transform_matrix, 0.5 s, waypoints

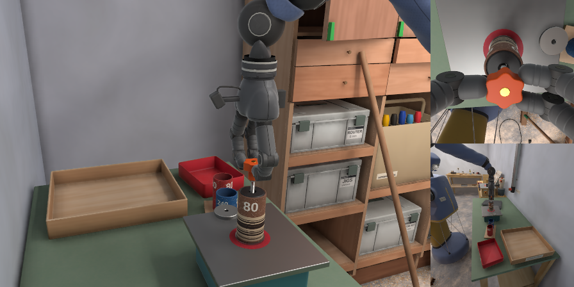R 700 2 1051, -1 0 -100, 29 -96 0, 25, tips 0 -23 157, 15 25 159, -15 24 159. Camera 727 656 1338, 7 -94 -34, -100 -8 2
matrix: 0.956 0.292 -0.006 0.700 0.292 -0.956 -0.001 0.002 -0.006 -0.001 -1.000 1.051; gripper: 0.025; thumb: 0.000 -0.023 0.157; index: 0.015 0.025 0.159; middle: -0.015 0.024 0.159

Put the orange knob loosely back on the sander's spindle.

matrix: 0.955 0.297 -0.005 0.700 0.297 -0.955 0.000 0.002 -0.004 -0.002 -1.000 1.039; gripper: 0.011; thumb: 0.000 -0.009 0.151; index: 0.015 0.011 0.152; middle: -0.015 0.013 0.153
